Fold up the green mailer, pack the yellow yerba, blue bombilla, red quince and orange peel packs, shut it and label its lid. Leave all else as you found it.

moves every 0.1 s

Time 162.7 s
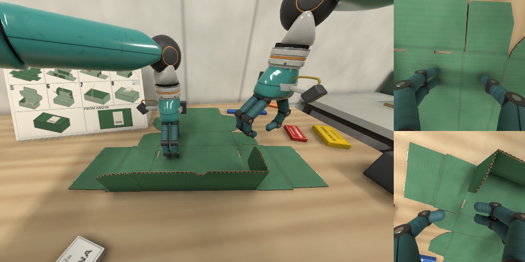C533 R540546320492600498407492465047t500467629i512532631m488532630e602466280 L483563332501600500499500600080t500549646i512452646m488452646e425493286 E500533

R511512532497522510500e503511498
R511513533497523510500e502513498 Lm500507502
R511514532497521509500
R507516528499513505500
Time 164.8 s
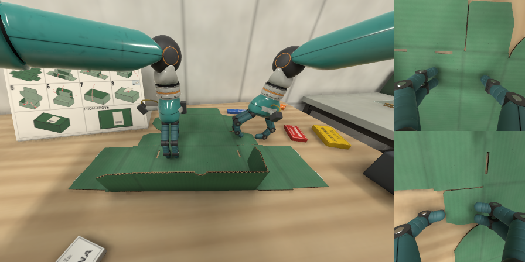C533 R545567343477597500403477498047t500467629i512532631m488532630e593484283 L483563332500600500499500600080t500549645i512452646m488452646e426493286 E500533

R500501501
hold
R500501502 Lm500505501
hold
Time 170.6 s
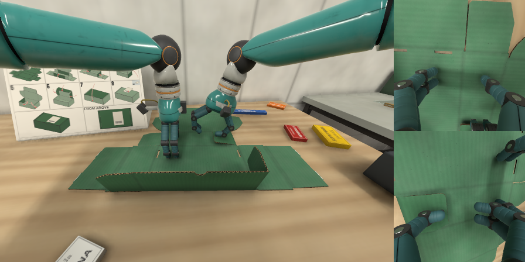C533 R510561342470595499405470498047t500468629i512532631m488532630e574486288 L483563332501600500499500600080t500549645i512452646m488452647e425493286 E500533

R507459502500500497500t500499501
R517456502500500498500 Lt500496501
R528465502
R540478503e530483493
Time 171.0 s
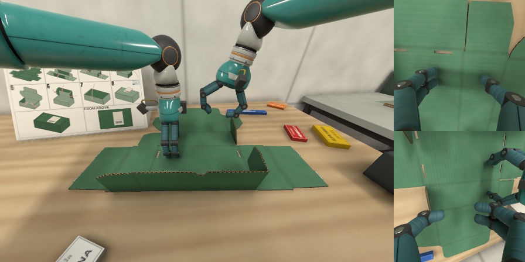C533 R519544342472596500404472498048t500467630i512532631m488532630e582476288 L483563332501600500499500600080t500549646i512452646m488452647e425493286 E500533

R547491500499499499500
R547500494499500498500 Lt500496500
R544505488499500497500
R543505486500500497500
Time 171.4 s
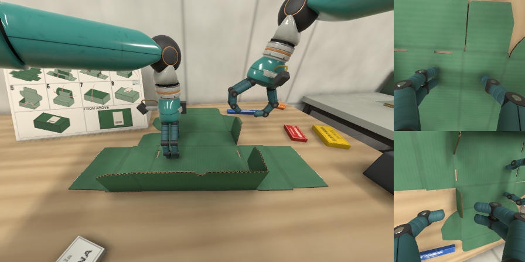C533 R540543338475597500403475498048t500467630i512532631m488532630e597473282 L483563332501600500499500600080t500549645i512452646m488452647e425493286 E500533

R541508484500500497500
R538514480e530497480
R536520476e530499478
R535521474e529501476
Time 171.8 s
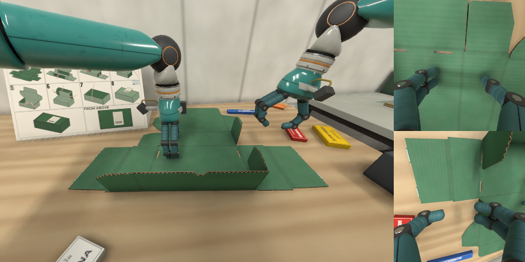C533 R557549328477597500403477498048t500467630i512532631m488532630e611472273 L483563332501600500499500600080t500549645i512452646m488452647e425493286 E500533

R532522475
R525520479
R520520481
R518520482
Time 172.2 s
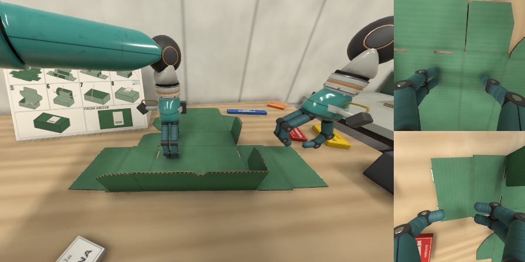C533 R567558318477597500403477498048t500467630i512532631m488532630e621473264 L483563332501600500499500600080t500549645i512452646m488452647e425493286 E500533

R515521485
R507521493 Lt500497501
R502518499
R500510501
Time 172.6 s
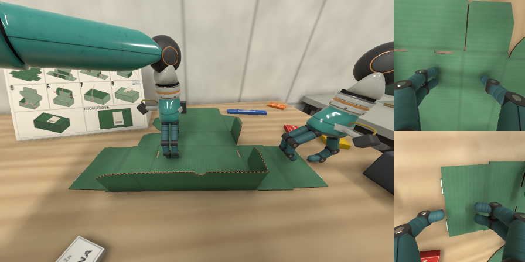C533 R570565315477597499403477498048t500467630i512532631m488532630e623476261 L483563332501600500499500600080t500549646i512452646m488452647e425493286 E500533

hold
Lm500501501
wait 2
R500502502
R500503502
R500504502
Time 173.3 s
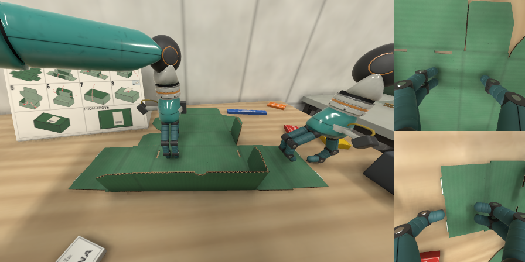C533 R570566315477597500403477498048t500467630i512532631m488532630e622477261 L483563332501600500499500600080t500549646i512452646m488452647e425493286 E500533

R500505501
R500505501 Lt500497500
R500505501
R500501501
